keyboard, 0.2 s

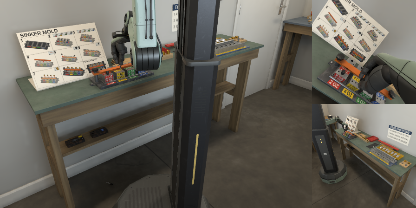R -194 443 1249, -2 100 2, -59 -3 81, 7, tips 20 42 149, 31 68 150, 8 69 150, -13 49 75. Base. Camera 1420, 0 49 87, 100 1 0

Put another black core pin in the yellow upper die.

> a7 f1 s1 x3 ring 0 -1 1
